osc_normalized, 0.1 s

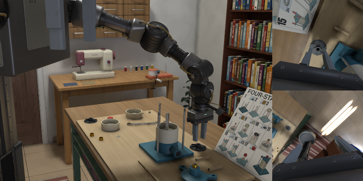R 425 -434 537, 0 0 -100, 0 -100 0, 110. L 623 331 61, 0 0 -100, -66 -75 0, 36. Base. Camera 622 -880 579, -21 94 -26, 98 22 0

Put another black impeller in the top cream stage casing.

[0.000, 0.000, 0.000, 0.000, 0.000, 0.000, -1.00, 0.003, 0.001, -0.043, -0.001, -0.002, -0.013, 0.35, 0.000, 0.000, 0.000]
